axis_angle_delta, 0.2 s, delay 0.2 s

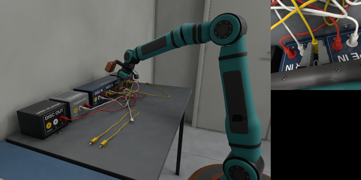R 751 -331 859, 41 -6 -91, 14 99 0, 12. Camera 361 769 1198, 24 -93 -29, -97 -25 1

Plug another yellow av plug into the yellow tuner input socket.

position: 0.8 -0.1 0.0; rotation: -0.22 -0.98 0.01 0.7; gripper: 0.0
